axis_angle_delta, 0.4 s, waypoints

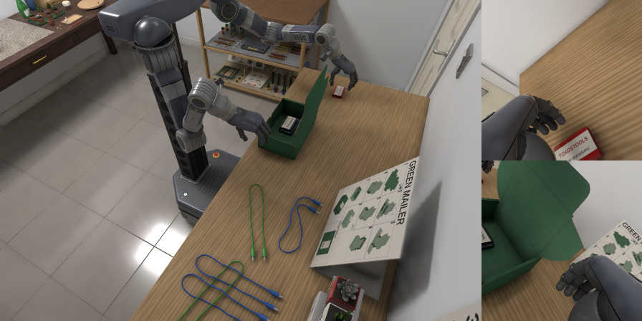R 451 -246 169, 12 6 -99, 90 42 14, 42, tips 15 18 124, 21 75 125, 4 75 125, -12 76 122, -27 77 110. L 602 319 50, 0 0 -100, -100 -5 0, 62, tips 15 -8 124, 21 -86 126, 4 -85 125, -12 -85 122, -27 -88 109. Base. Camera 756 -826 848, -34 54 -77, 88 48 -5

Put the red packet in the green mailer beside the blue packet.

right position: 0.0 0.0 0.0; gripper: 4.2; thumb: 0.0 0.0 0.0; index: 0.0 0.0 0.0; ring: 0.0 -0.1 0.0; little: 0.0 0.0 0.0
left position: -0.1 0.0 -3.1; rotation: -0.11 0.15 -0.98 0.5; gripper: 6.3; thumb: -0.1 0.1 0.0; index: 0.0 0.0 0.0; middle: 0.0 0.0 0.0; ring: 0.0 0.0 0.0; little: 0.0 0.0 0.0
base: 0.0 0.0 0.0
